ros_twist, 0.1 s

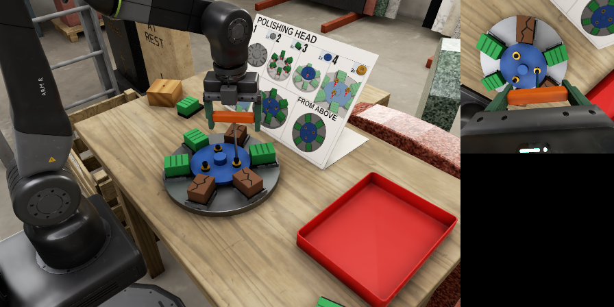R 463 -100 164, 0 0 -100, 68 -74 0, 95. Base. Camera 67 -642 631, 44 63 -64, 79 -61 -6

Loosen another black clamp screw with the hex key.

twist: {linear: {x: 0.001, y: -0.001, z: -0.029}, angular: {x: 0.01, y: 0.02, z: -0.05}}
gripper: {position: 0.085}
cmd_vel: {linear: {x: 0.000, y: 0.000}, angular: {z: 0.00}}
